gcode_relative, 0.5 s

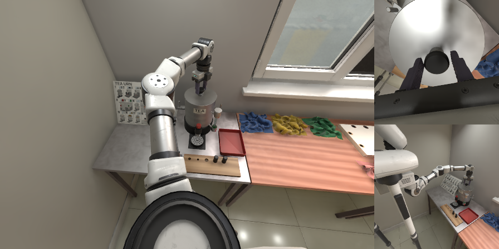R 898 -138 305, 1 0 -100, 65 -76 0, 50. Base. Camera 248 -6 744, 67 -5 -74, -8 -100 0

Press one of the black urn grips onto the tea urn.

G91 G1 X-13.6 Y-11.3 Z30.6 A0.5 B0.0 C-0.5 S50.2
